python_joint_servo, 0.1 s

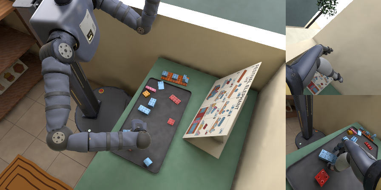R joints 30 69 -49 89 110 -84 -84, 362 -369 819, -26 -3 -97, -11 99 0, 27, tips 15 18 124, 15 76 126, 6 43 74, -10 40 66, -21 39 60. L joints 58 -11 -2 109 25 -83 83, 601 9 1360, 30 -95 -1, -95 -30 5, 96, tips 15 12 123, 21 -106 124, 4 -106 125, -13 -107 122, -28 -104 102. Torso joints 707. Camera 520 -726 1785, -12 51 -85, 99 14 -5
right.servo_j([0.521, 1.196, -0.848, 1.553, 1.923, -1.458, -1.465])
right.gripper.move(0.027)
right.move_thumb(0.015, 0.018, 0.124)
right.move_index(0.015, 0.076, 0.126)
right.move_middle(0.006, 0.043, 0.074)
right.move_ring(-0.010, 0.040, 0.066)
right.move_little(-0.021, 0.039, 0.060)
left.servo_j([1.014, -0.197, -0.042, 1.906, 0.432, -1.444, 1.454])
left.gripper.move(0.096)
left.move_thumb(0.015, 0.012, 0.123)
left.move_index(0.021, -0.106, 0.124)
left.move_middle(0.004, -0.106, 0.125)
left.move_ring(-0.013, -0.107, 0.122)
left.move_little(-0.028, -0.104, 0.102)
torso.move(0.707)

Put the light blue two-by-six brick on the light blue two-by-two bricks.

right.servo_j([0.515, 1.186, -0.851, 1.540, 1.916, -1.451, -1.475])
right.move_thumb(0.016, 0.017, 0.124)
right.move_index(0.016, 0.076, 0.126)
right.move_little(-0.022, 0.039, 0.059)
